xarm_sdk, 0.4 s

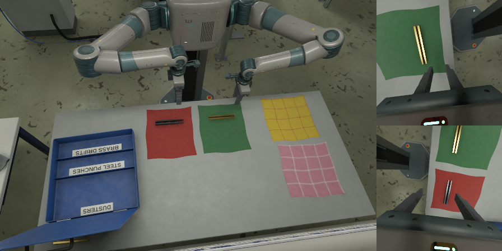R 403 -137 1079, 0 0 -100, 100 -2 0, 105. L 399 191 969, 0 0 -100, -100 1 0, 41. Base. Camera 1074 -201 2045, -45 9 -89, 12 99 4
right.set_servo_cartesian([402.9, -136.7, 1079.2, 180.0, 0.0, 89.1])
right.set_gripper_position(697)
left.set_servo_cartesian([399.5, 190.9, 969.1, -179.9, -0.1, -90.8])
left.set_gripper_position(269)
base.move(0.0, 0.0, 0.0)

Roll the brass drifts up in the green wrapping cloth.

right.set_servo_cartesian([399.7, -54.3, 1014.7, 180.2, 0.2, 89.1])
right.set_gripper_position(492)
left.set_servo_cartesian([399.7, 191.7, 951.3, -179.9, -0.1, -90.8])
base.move(0.0, -0.1, 0.0)
